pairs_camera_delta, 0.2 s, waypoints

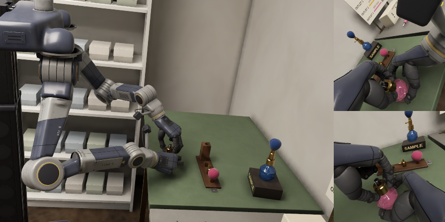R 4 195 1277, 2 22 98, 99 14 -5, 52, tips 16 14 124, 24 81 125, 6 81 125, -10 43 55, -22 42 50. L 9 157 1266, -1 91 41, -88 -20 43, 21, tips 17 -29 124, 24 -65 125, 6 -65 124, -10 -40 62, -21 -40 55. Base. Camera 697, 11 -92 -38

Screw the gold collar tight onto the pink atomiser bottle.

R: position x=-1 y=+2 z=+1 rotation rx=-0.1 ry=-0.2 rz=+0.1 grip=-15 thumb thumb_x=+0 thumb_y=+32 thumb_z=-7 index index_x=-2 index_y=-16 index_z=-2 middle middle_x=+0 middle_y=-16 middle_z=-3 ring ring_x=+0 ring_y=+0 ring_z=+0 little little_x=+1 little_y=-1 little_z=+0 | L: position x=+0 y=+0 z=+0 rotation rx=-3.1 ry=+21.0 rz=+9.1 grip=-15 thumb thumb_x=-1 thumb_y=-20 thumb_z=-7 index index_x=-2 index_y=+13 index_z=-4 middle middle_x=+0 middle_y=+9 middle_z=-3 ring ring_x=+0 ring_y=+0 ring_z=-3 little little_x=+0 little_y=+0 little_z=-1 | base forward=+0 left=+0 turn_left=+0.0
